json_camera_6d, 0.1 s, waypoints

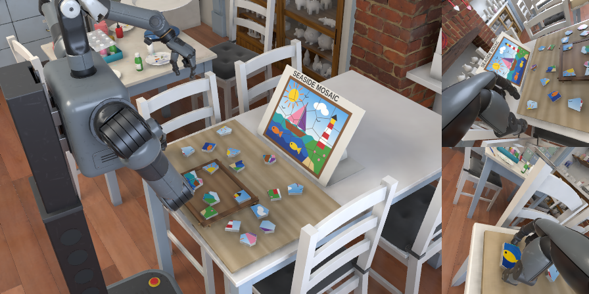R -246 34 1907, 5 79 61, 2 -61 79, 33, tips 17 12 124, 26 79 125, 6 44 75, -13 40 67. L -135 -281 1886, 5 81 59, -96 -13 26, 26, tips 17 -17 124, 26 -75 125, 6 -43 75, -13 -40 66. Base. Camera 1903, -6 -80 -59
{"right": {"position": [-0.246, 0.034, 1.907], "rotation": [-0.999, 0.029, 0.041, 0.015, -0.607, 0.794], "gripper": 0.033, "thumb": [0.017, 0.012, 0.124], "index": [0.026, 0.079, 0.125], "middle": [0.006, 0.044, 0.075], "ring": [-0.013, 0.040, 0.067]}, "left": {"position": [-0.135, -0.281, 1.886], "rotation": [-0.286, 0.578, -0.764, -0.957, -0.130, 0.259], "gripper": 0.026, "thumb": [0.017, -0.017, 0.124], "index": [0.026, -0.075, 0.125], "middle": [0.006, -0.043, 0.075], "ring": [-0.013, -0.040, 0.066]}, "base": [0.000, 0.000, 0.000]}

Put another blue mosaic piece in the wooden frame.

{"right": {"position": [-0.246, 0.031, 1.905], "rotation": [-0.999, 0.038, 0.039, 0.008, -0.615, 0.789], "gripper": 0.017, "thumb": [0.017, 0.018, 0.123], "index": [0.025, 0.073, 0.124], "middle": [0.006, 0.044, 0.072], "ring": [-0.013, 0.040, 0.064]}, "left": {"position": [-0.135, -0.281, 1.886], "rotation": [-0.286, 0.578, -0.764, -0.957, -0.130, 0.259], "gripper": 0.026, "thumb": [0.017, -0.017, 0.123], "index": [0.026, -0.075, 0.125], "middle": [0.006, -0.043, 0.074], "ring": [-0.013, -0.040, 0.066]}, "base": [0.001, 0.000, 0.000]}
